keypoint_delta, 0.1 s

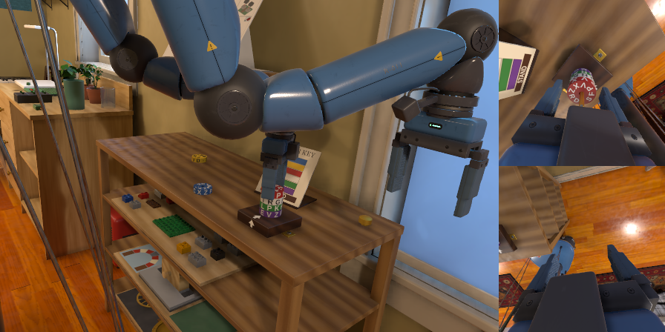R 284 193 523, 0 100 0, 63 0 -78, 94. L 80 309 805, -1 100 0, -35 0 -94, 72. Base. Camera 399, 2 31 95, 100 -8 0

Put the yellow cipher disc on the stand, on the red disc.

R500500500 L499497500 B500500500
